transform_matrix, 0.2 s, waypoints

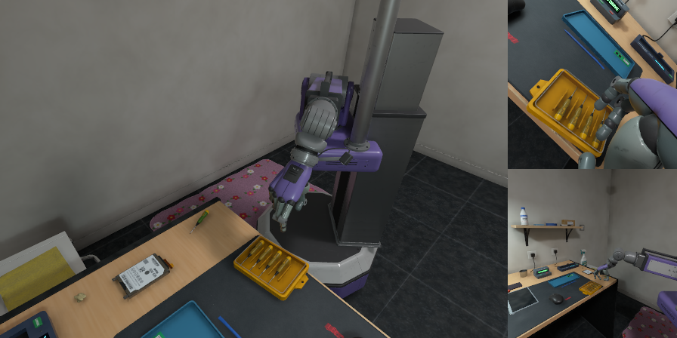R 207 568 97, -3 -4 -100, 59 80 -4, 42, tips 17 24 104, 24 97 111, 5 65 115, -9 31 79, -18 32 70. Camera 282 1109 625, 3 -81 -58, -100 -4 1
matrix: -0.805 0.593 -0.026 0.207 0.594 0.804 -0.036 0.568 0.000 -0.044 -0.999 0.097; gripper: 0.042; thumb: 0.017 0.024 0.104; index: 0.024 0.097 0.111; middle: 0.005 0.065 0.115; ring: -0.009 0.031 0.079; little: -0.018 0.032 0.070

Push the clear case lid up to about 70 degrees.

matrix: -0.802 0.597 -0.025 0.208 0.598 0.802 -0.021 0.568 0.007 -0.032 -0.999 0.098; gripper: 0.054; index: 0.025 0.110 0.108; middle: 0.005 0.079 0.119; ring: -0.009 0.031 0.078
